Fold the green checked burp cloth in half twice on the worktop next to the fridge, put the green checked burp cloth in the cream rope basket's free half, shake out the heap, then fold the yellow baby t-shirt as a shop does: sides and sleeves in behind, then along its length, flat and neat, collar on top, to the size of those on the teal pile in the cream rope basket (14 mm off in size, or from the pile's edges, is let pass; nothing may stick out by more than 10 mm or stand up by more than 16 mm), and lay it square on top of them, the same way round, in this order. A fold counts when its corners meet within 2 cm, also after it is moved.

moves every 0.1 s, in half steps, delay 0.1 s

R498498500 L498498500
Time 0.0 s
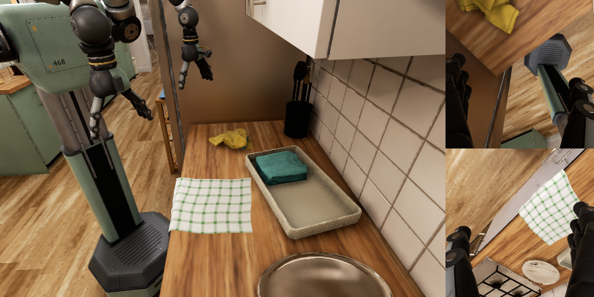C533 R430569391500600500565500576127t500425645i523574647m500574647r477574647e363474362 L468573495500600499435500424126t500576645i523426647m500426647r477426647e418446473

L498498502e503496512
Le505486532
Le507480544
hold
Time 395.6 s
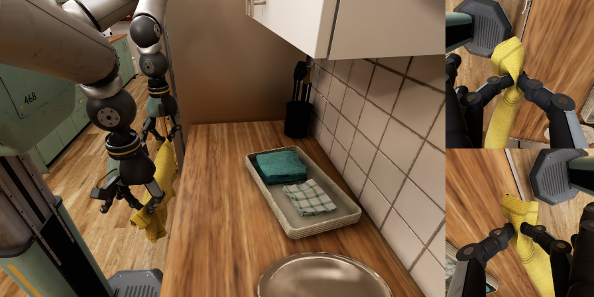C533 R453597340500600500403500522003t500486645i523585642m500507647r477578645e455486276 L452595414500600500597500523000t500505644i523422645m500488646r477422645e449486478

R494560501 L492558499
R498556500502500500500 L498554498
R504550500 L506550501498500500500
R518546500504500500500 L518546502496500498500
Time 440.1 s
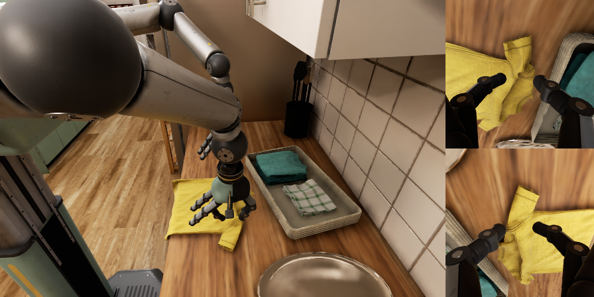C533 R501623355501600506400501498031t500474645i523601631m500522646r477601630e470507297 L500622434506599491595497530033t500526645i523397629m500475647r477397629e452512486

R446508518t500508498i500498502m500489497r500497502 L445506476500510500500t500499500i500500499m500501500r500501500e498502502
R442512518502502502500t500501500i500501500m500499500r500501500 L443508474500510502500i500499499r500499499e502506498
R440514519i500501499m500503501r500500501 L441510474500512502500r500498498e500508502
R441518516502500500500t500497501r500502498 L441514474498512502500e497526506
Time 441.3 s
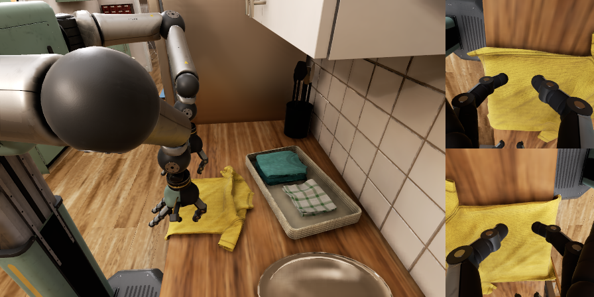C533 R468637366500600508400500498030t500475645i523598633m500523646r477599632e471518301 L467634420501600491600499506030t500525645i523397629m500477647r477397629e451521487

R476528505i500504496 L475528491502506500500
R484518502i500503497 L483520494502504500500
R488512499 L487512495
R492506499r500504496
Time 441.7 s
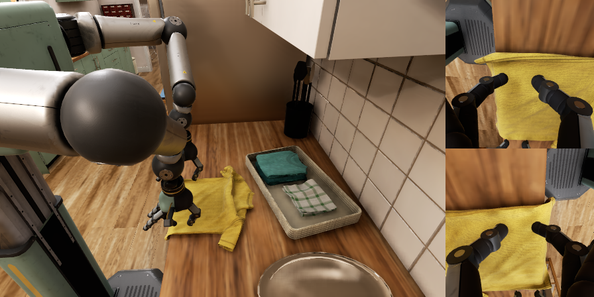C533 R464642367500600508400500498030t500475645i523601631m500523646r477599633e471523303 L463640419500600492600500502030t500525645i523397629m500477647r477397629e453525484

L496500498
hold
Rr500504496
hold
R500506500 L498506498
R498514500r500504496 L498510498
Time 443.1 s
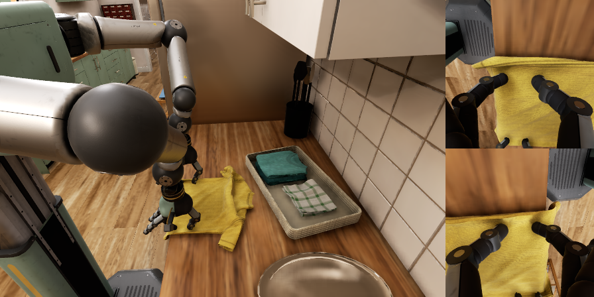C533 R463647368500600508400500498030t500475645i523602629m500523646r477598633e471527304 L462644419500600492600500502030t500525645i523397629m500477647r477397629e453528484

Rt500504500m500496500 Lt500495500m500505500
Rt500505500 Lm500505500
R498502498m500496500 Lt500495500m500505500
Rt500505500m500496500 Lt500495500m500505500
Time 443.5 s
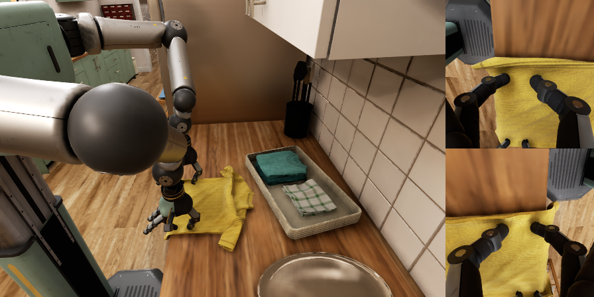C533 R463647368500600508400500498026t500477645i523602629m500521646r477601631e471527304 L462644419500600492600500502023t500522645i523397629m500480647r477397629e453528484

Rt500504500m500496500 Lt500495500m500505500
R496500498t500504500m500496500 Lt500495500m500505500
Rt500504500m500496500 Lt500495500m500505500
R498502498t500504500m500496500 Lt500495500m500505500
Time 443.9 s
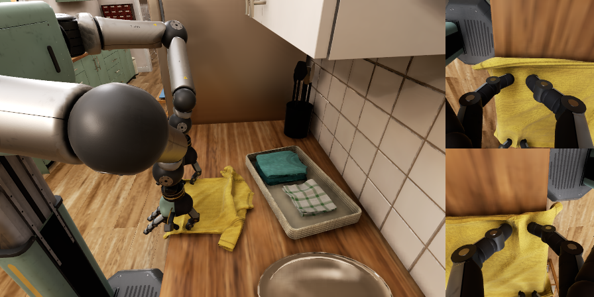C533 R463647368500600508400500498018t500482645i523602629m500517646r477602630e471527304 L462644419500600492600500502013t500516645i523397629m500486647r477397629e453528484

Rt500504500m500495500 Lt500495500m500505500
Rt500504500 Lt500495500m500505500
Rt500504500m500495500 Lt500495500m500506500
Rt500504500m500495500 L498500500t500495500
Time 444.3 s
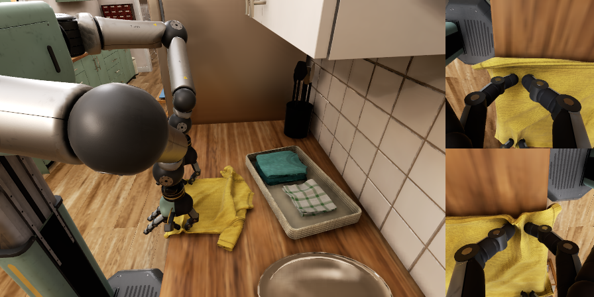C533 R463647368500600508400500498010t500485644i523602629m500512646r477602630e471527304 L462644419500600492600500502002t500511645i523397629m500491647r477397629e453528484

Rt500504500m500495500 L498502498t500497499i500501501m500505498r500501501
Rt500504500m500495500 L498504498t500492497i500504504m500511495r500504504
Rt500504500m500495500 Lt500496498i500506505m500507497r500506505
Rt500502500m500494499 L500502498t500492496i500506505m500512494r500506505
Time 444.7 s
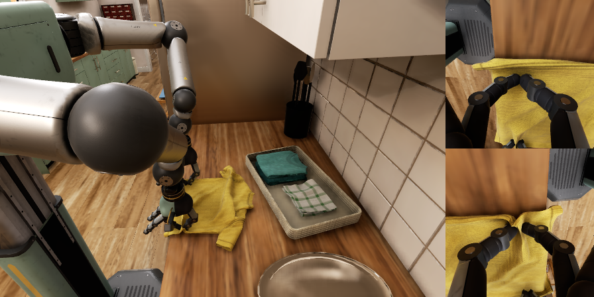C533 R463647368500600508400500498003t500488645i523602629m500509647r477602630e471527304 L462645419500600492600500502000t500508645i523398630m500494647r477398630e453529483

Rm500495498 L500502498t500488494i500506505m500519490r500506505
R498502498t500508497i500497503m500487494r500499501 L498502498t500487494i500506505m500520490r500506505
Rt500513494i500494505m500481490r500495504 L498502500i500507505m500520490r500507505
Rt500514494m500479489r500492506 L498502500
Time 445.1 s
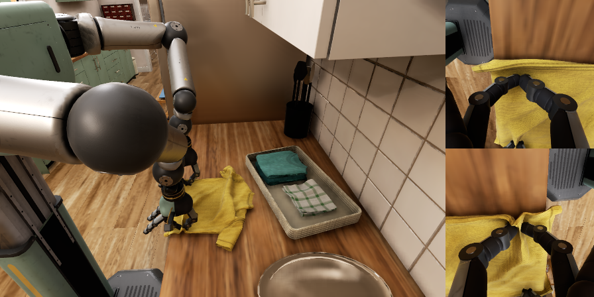C533 R463647368500600508400500498002t500488645i523602630m500508647r477601630e471527304 L462645419500600492600500502000t500507644i523405636m500495646r477405636e453529483

Ri500494505r500493506
Ri500494505r500494505 Li500504502r500504502
Ri500493505r500493504 Li500505503r500505503
Ri500493505 Li500505503r500505503
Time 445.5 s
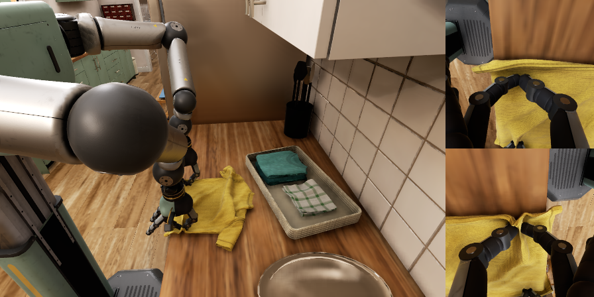C533 R463647368500600508400500498001t500489645i523595635m500507647r477594636e471527304 L462645419500600492600500502000t500507644i523411640m500495647r477411640e453529483

Rr500497502 Li500505503r500505503
Ri500495503
Ri500497502
hold
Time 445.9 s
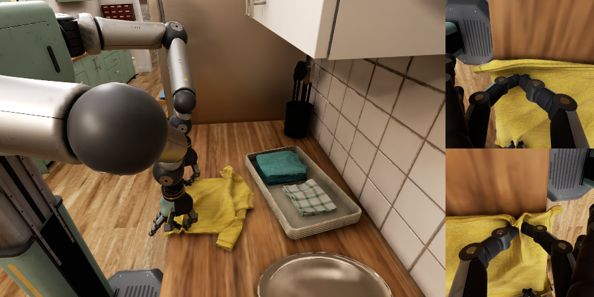C533 R463647368500600508400500498001t500489645i523587641m500507647r477586642e471527304 L462645419500600492600500502000t500507644i523417643m500495647r477417643e453529483

Ri500498501
Ri500499500
hold
R496502498i500498501
Ri500496502
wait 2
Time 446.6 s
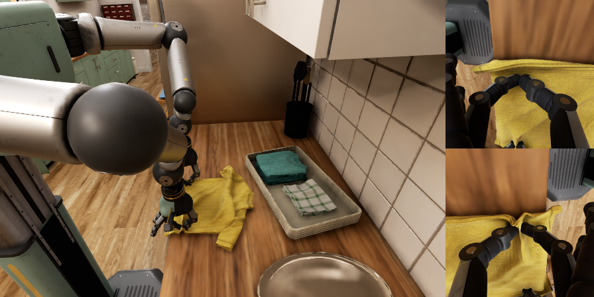C533 R463647368500600508400500498001t500489645i523583643m500507647r477587642e471527304 L462645419500600492600500502000t500507644i523418644m500495647r477418644e453529483

Ri500497501
hold
Ri500497501
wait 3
L498494498
L498488498m500519490
L500484498t500496497i500495497m500510494r500495497
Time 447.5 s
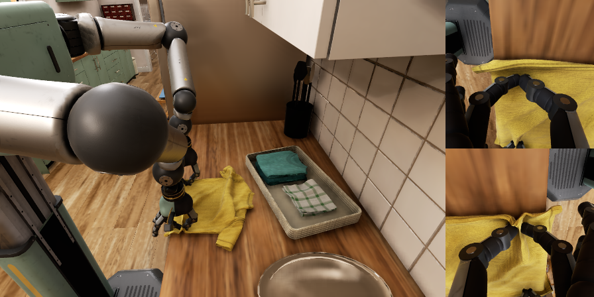C533 R463647368500600508400500498001t500489645i523578645m500507647r477587641e471527304 L462645419500600492600500502000t500507645i523418644m500495647r477418644e453529483

L502484496t500510500i500486491m500492499r500486491
L501490494t500520500i500485490m500480500r500485490
L501496494t500519501i500488492m500479501r500488492
L502500496i500492493m500484501r500492493
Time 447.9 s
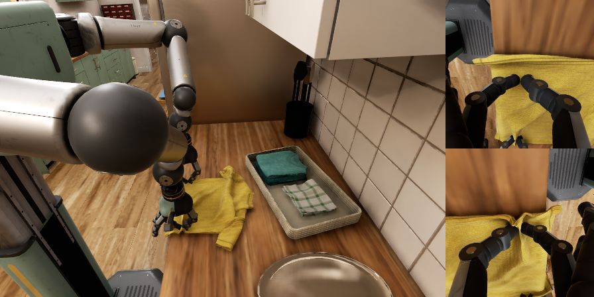C533 R463647368500600508400500498001t500489645i523578645m500507647r477587641e471527304 L463642418500600492600500502006t500514644i523407637m500489646r477407637e453527483

Rr500502499 L502500496i500494494r500494494
Li500496496r500496496
Li500494494r500494494
hold
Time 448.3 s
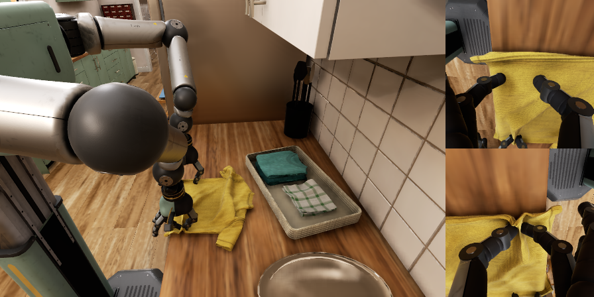C533 R463647368500600508400500498001t500489645i523578645m500507647r477588641e471527304 L464642417500600492600500502035t500527645i523402633m500474647r477402633e454527483

hold
Li500496496r500496496
hold
L498504500
L498508500
L498506498
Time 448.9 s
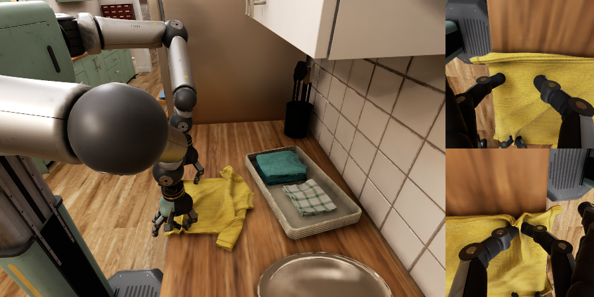C533 R463647368500600508400500498001t500489645i523578645m500507647r477589640e471527304 L463643418500600492600500502036t500528645i523402633m500474647r477402633e454528483

Li500496496r500496496
hold
hold
L498502498
L498508498i500496496r500496496
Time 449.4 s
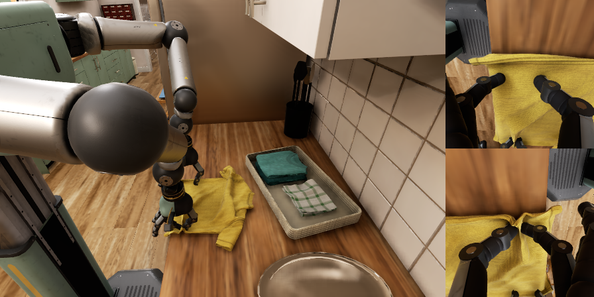C533 R463647368500600508400500498001t500489645i523578645m500507647r477589640e471527304 L463644417500600492600500502036t500528645i523402633m500474647r477402633e454528482

L498512500
L498512498
L496510498t500501500
L496506500t500502500i500496496r500496496
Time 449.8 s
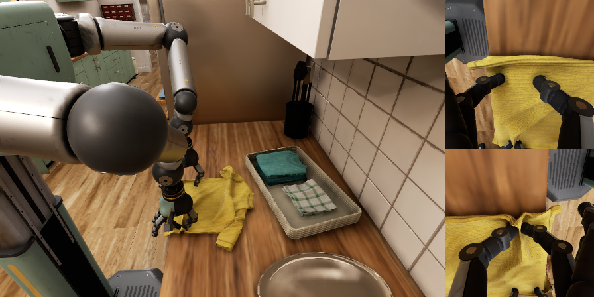C533 R463647368500600508400500498001t500489645i523578645m500507647r477589640e471527304 L464645417501600492600499502036t500527645i523402633m500473647r477402633e454530482

L496504500
Lt500502500
hold
Li500496496r500496496
L498502500t500502501
hold
Lt500498501i500495495m500503501r500495495
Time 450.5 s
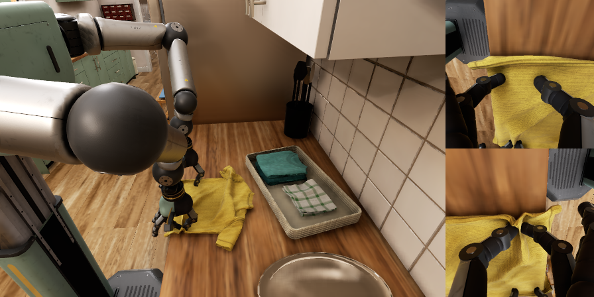C533 R463647368500600508400500498001t500489645i523578645m500507647r477589640e471527304 L464645417500600492600500502036t500528644i523403634m500474646r477403634e454530482

Lt500496500m500505500
Lt500496500
L496504498t500495500m500506500
Lm500505500
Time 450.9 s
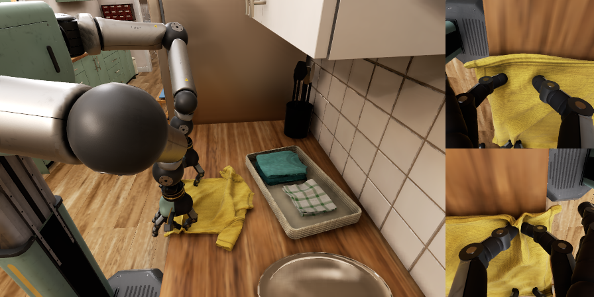C533 R463647368500600508400500498001t500489645i523578645m500507647r477589640e471527304 L464645417500600492600500502030t500525645i523402633m500477647r477402633e454530482

Lt500496500m500505500
Lt500496500m500505500
Lt500496500m500505500
Lt500496500m500505500
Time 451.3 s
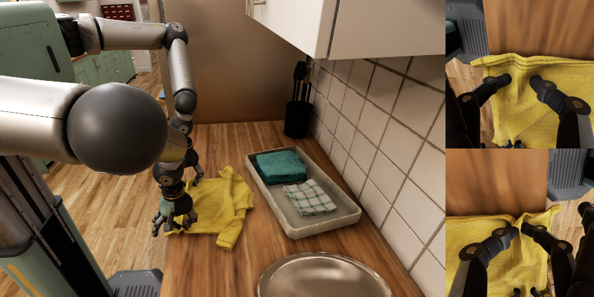C533 R463647368500600508400500498001t500489645i523578645m500507647r477589640e471527304 L464645417501600492600500502021t500521645i523402633m500482646r477402633e454530482

Lt500496500m500505500
Lt500496500m500505500
Lt500496500m500504500
Lt500496500m500504500
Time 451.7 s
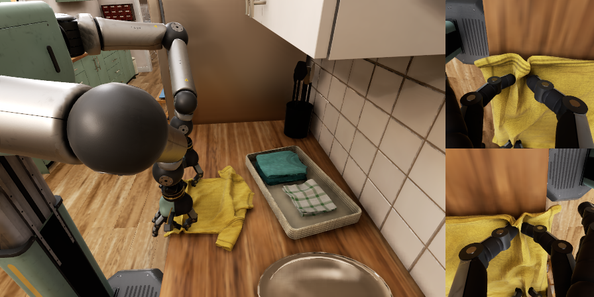C533 R463647368500600508400500498001t500489645i523578645m500507647r477589640e471527304 L464645417501600492600500502012t500518644i523402633m500488646r477402633e454530482

Lt500496500m500504500
Lt500496500m500505500
Lt500496500
Lt500496500m500504500
Lt500496500m500504500
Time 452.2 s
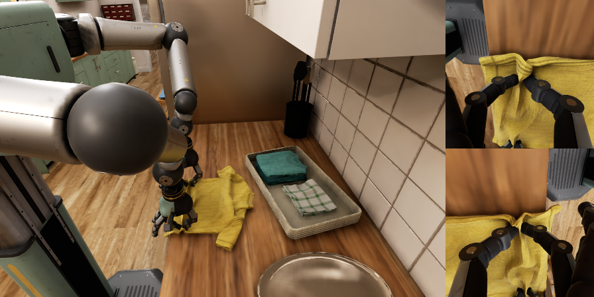C533 R463647368500600508400500498001t500489645i523578645m500507647r477589640e471527304 L464645417501600492600500502003t500514644i523402633m500492646r477402633e454530482

Lt500496500m500505500
L496504500t500501500m500505500
Lt500497499i500496496m500506498r500496496
L496504500t500491496i500498498m500513493r500498498
Lt500486494i500501501m500519489r500501501
Lt500485494i500504503m500520489r500504503
Lt500486494i500505504r500505504
Li500505504r500505504
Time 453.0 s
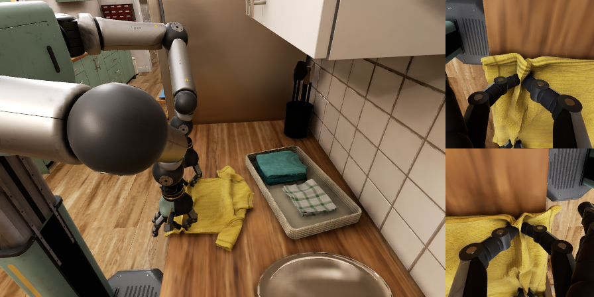C533 R463647368500600508400500498001t500489645i523578645m500507647r477589640e471527304 L464645417500600492600500502000t500512645i523405636m500494647r477405636e454530482

Li500505503r500505503
hold
Li500503502r500503502
Li500505503r500505503
Li500505503r500505503
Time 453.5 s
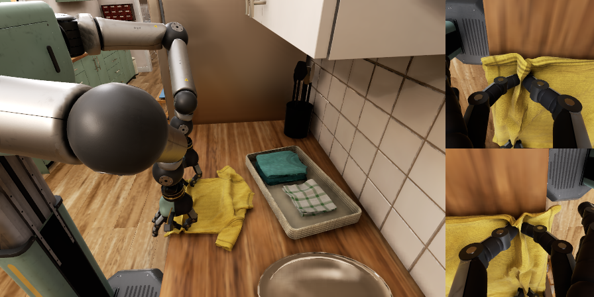C533 R463647368500600508400500498001t500489645i523578645m500507647r477589640e471527304 L464645417501600492600500502000t500512645i523411640m500494647r477411640e454530482

L496504500i500503502r500503502
Li500502501r500502501
hold
Li500501500r500501500
Li500501500r500501500
Li500502501r500502501
Li500503501r500503501
Li500504502r500504502
L496502500
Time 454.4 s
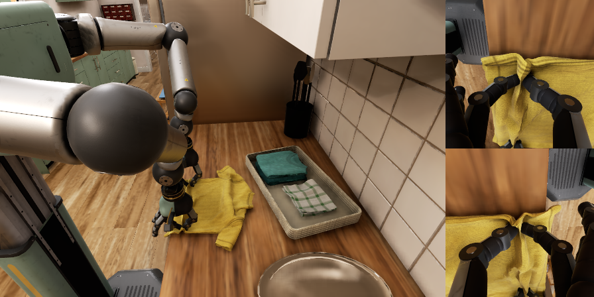C533 R463647368500600508400500498001t500489645i523578645m500507647r477589640e471527304 L464645417501600492600500502000t500512645i523420644m500494647r477420644e454530482

Li500503501r500503501
L496504500
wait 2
R500492498 L498496500
R500482498 L498484500500500500500
R504468498502500498500 L502468500
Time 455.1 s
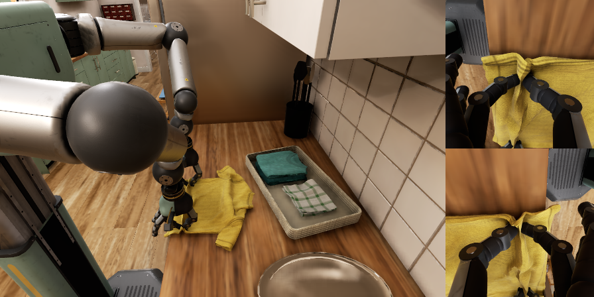C533 R463646368500600508400500498001t500489645i523578645m500507647r477589640e471527304 L464645417500600492600500502000t500512645i523423645m500494647r477423645e454529482

R506454497 L506454499500500498500
R508440495502500496500 L508438497500502496500
R510428495502500496500 L510426495498500496500
R511424495501500494500 L510424497497500494500
